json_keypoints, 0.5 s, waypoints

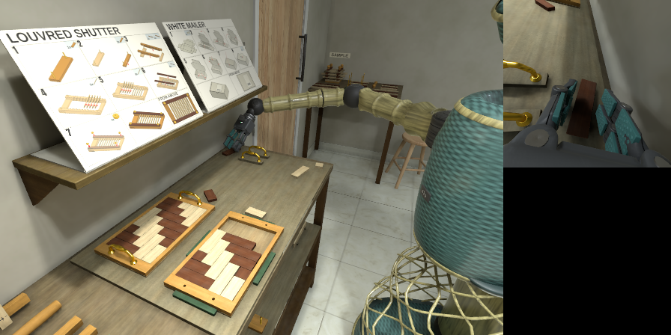R 877 -504 47, 43 61 -67, 82 -57 0, 45. Camera 617 797 634, 11 -87 -47, -99 -13 0
{"arm": {"points": [826.0, -577.1, 126.8, 850.4, -485.3, 46.5, 904.1, -522.8, 46.6]}}

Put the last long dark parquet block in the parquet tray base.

{"arm": {"points": [826.6, -575.2, 127.1, 851.0, -483.4, 46.8, 904.7, -520.9, 46.9]}}
